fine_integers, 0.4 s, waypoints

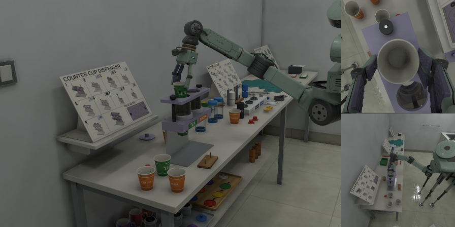R 815 147 359, 12 29 -95, 94 -35 1, 68. Base. Camera 47 1440 682, 52 -80 -29, -85 -53 -4
81536,14737,35915,-24112,-16789,-3950,6766,0,0,0

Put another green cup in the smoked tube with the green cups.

81520,14704,32660,-24101,-16783,-3941,6731,23,-1,0
